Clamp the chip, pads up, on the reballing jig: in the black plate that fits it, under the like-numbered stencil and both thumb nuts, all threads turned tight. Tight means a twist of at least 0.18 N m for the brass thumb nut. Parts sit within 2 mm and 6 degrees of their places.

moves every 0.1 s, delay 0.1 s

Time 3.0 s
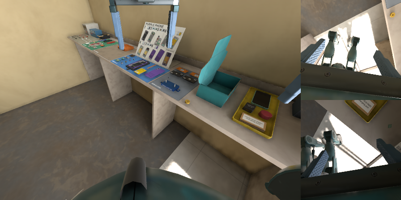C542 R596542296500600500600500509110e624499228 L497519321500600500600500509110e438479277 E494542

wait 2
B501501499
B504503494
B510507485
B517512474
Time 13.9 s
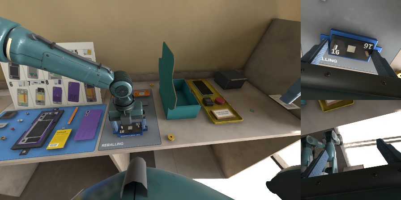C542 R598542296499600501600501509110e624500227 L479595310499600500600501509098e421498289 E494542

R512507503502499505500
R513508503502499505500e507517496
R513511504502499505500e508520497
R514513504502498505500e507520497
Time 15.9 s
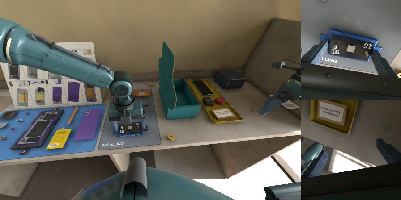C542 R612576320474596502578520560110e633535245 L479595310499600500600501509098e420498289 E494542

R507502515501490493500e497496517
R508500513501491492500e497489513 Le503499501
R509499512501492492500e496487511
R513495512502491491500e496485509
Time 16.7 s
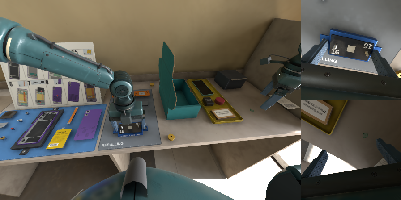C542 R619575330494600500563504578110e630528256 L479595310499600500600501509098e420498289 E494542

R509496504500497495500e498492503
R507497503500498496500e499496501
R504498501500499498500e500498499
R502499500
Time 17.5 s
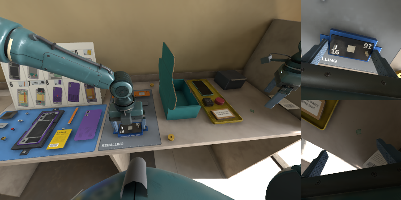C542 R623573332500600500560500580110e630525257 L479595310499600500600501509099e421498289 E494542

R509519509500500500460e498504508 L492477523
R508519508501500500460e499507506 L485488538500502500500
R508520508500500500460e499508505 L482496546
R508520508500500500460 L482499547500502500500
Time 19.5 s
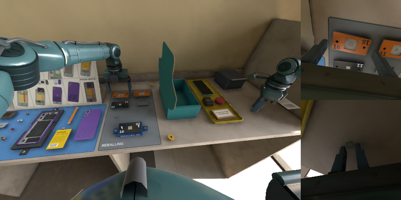C542 R627595337500600500561500580020e628529264 L459591366499600500600501501099e428521299 E494542

R499508500
R500505500
R500504500
R501505500
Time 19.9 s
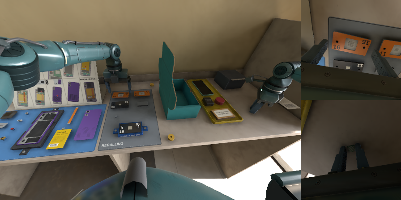C542 R627598337500600500561500579020e628530264 L459591366499600500600501501099e428521299 E494542

hold
R500505500499500500494 L501501500
hold
hold
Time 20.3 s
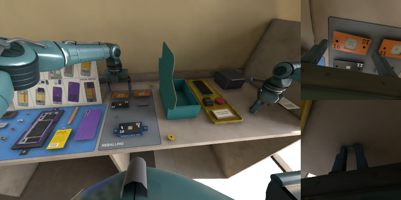C542 R627598337499600499561501579016e628530265 L459591366499600500600501501099e428521300 E494542

R501504499500500499497
hold
R501502499
R501500499500500500496
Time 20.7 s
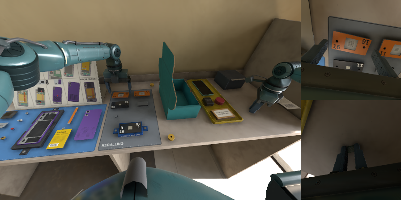C542 R627598337500600500561500580015e628530264 L459591366499600500600501501099e428521299 E494542

R501498499500500500509
R501496500
hold
hold
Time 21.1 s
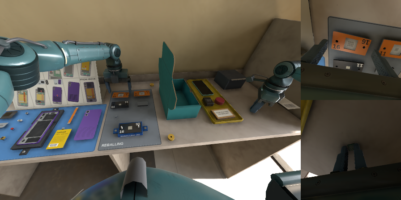C542 R627597337500600499561500580014e628530264 L459591366499600500600501501099e428521299 E494542

hold
hold
R500500500500500500506
hold
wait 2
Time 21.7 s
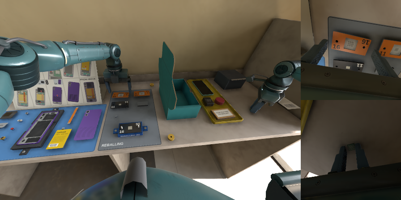C542 R627597337500600499561500580020e628530264 L459591366499600500600501501099e428521299 E494542

hold
R500500501
R500501502500499500500
R500503501
R500504500e501506500
R499504500e500504501
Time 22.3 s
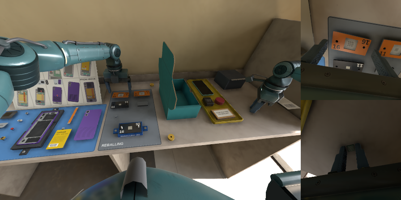C542 R627598338500600499560500580020e628530264 L459591366499600500600501501099e428521299 E494542

R500504500e500502501
R500504500
R500504500500500500494
hold
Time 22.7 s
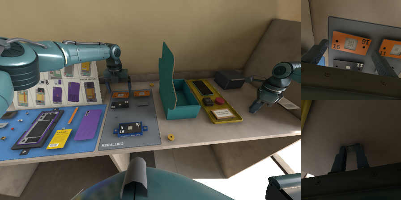C542 R627598338500600500560500580021e628531265 L459591366499600500600501501099e428521299 E494542

hold
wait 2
R501502499
R501500499
R501498500
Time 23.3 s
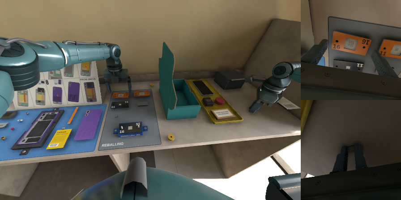C542 R627598338500600500560501580016e628531264 L459591366499600500600501501099e428521299 E494542

R500496500
R500497500
hold
hold
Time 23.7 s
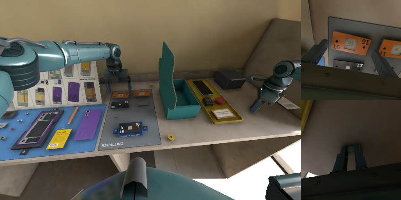C542 R627597338500600499560500580016e628531264 L459591366499600500600501501099e428521299 E494542

R498484499
R494470496500501500500
R481471486500505500500
R468482475500510500500
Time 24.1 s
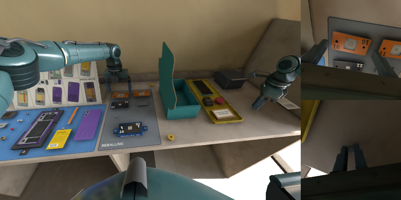C542 R626593337500600500560500580016e628530263 L459591366499600500600501501099e428521299 E494542

R461491470500512500500
R459497468500513501500
R457501468500513501500
R456501468500512501500
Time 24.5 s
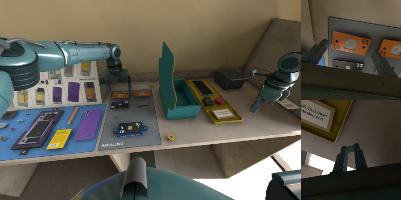C542 R610586325500600500573500569016e631533253 L459591366499600500600501501099e428521299 E494542

R455501470500512501500
R453502473499513501500
R451503477500513501500
R450503480501512502500
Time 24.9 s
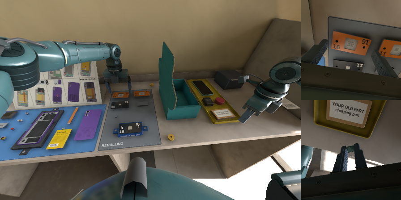C542 R591586313501600500584499554016e632535250 L459591366499600500600501501099e428521299 E494542

R449503483501512502500e493488522
R447504486500512502500e490483532
R447504488501511502500e484480538
R448504488501511502500
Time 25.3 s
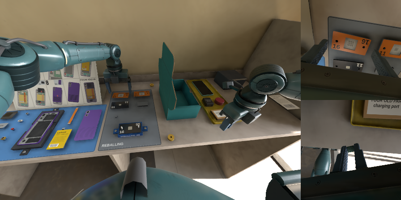C542 R569588305500600502593499538016e629530260 L459591366499600500600501501099e428521299 E494542

R448504488503511502500
R447504488504510502500
R448505488505509503500e462483546
R448504489507508503500e455482546
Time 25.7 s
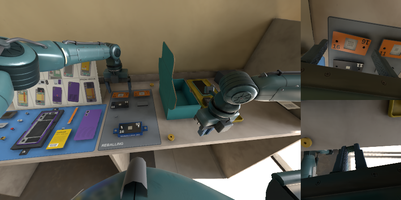C542 R550589301499600506597499524016e619522279 L459591366499600500600501501099e428521299 E494542

R447503490508508502500e446483547
R446501492507507502500e439488544
R447499495504504502500e438491535
R447499497e440493527
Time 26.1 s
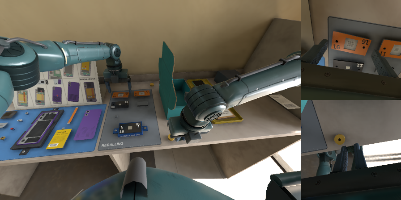C542 R524590297499598518599499511016e596515299 L459591366499600500600501501099e428521299 E494542

R447499501497500500500e444498521
R448499506494500500500e451503515
R450499512491500500500
R453499516489499500500
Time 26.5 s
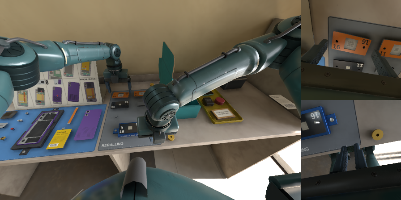C542 R502589297499599515600500509016e571513308 L459591366499600500600501501099e428521299 E494542

R461499515490499499500
R471500511493500499500
R485500506
R496500502499500501500
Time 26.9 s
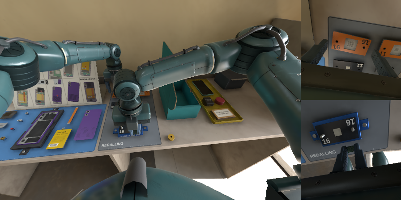C542 R485589303501600500599499510016e557518311 L459591366499600500600501501099e428520299 E494542

hold
R500500500
R499500502
R496501509
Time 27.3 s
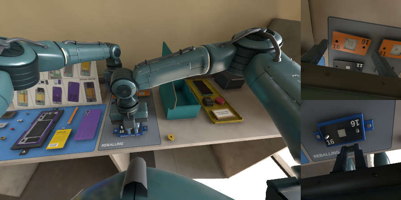C542 R483589303500600499599500510016e556519311 L459591366499600500600501501099e428521299 E494542

R493502515
R491503517
R492505516501501500500
R495508510
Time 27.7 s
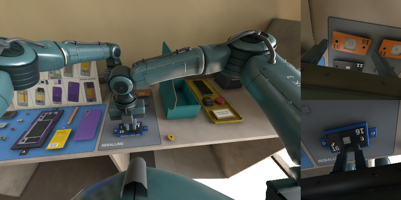C542 R481589309500600499599500510016e554521312 L459591366499600500600501501099e428521299 E494542

R498510504500500500500
R499508501
R500505500e499499500
hold
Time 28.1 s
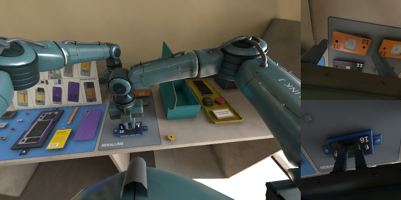C542 R479593311500600499600500509016e552523312 L459591366499600500600501501099e428521299 E494542

hold
hold
hold
R499500499500501500500
R499500499499501499500
